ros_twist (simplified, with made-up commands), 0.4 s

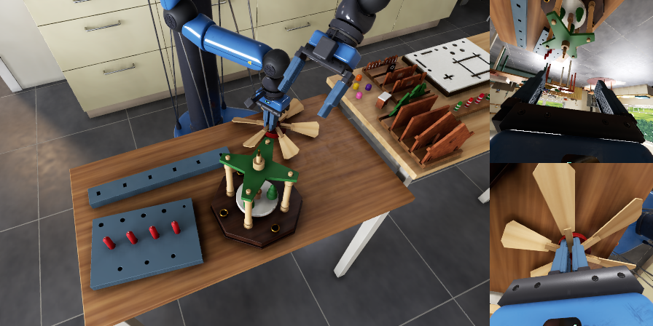R 412 -168 771, 0 -3 -100, -100 -2 0, 11. L 592 -310 1075, -6 -69 -72, 100 -9 0, 94. Base. Camera 836 -761 1512, -41 45 -79, 75 66 -1

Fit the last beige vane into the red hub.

right_twist: {linear: {x: 0.000, y: 0.000, z: -0.014}, angular: {x: 0.00, y: 0.00, z: 0.00}}
right_gripper: {position: 0.000}
left_twist: {linear: {x: 0.000, y: 0.000, z: 0.000}, angular: {x: 0.00, y: 0.00, z: 0.00}}
left_gripper: {position: 0.094}
cmd_vel: {linear: {x: 0.000, y: 0.000}, angular: {z: 0.000}}
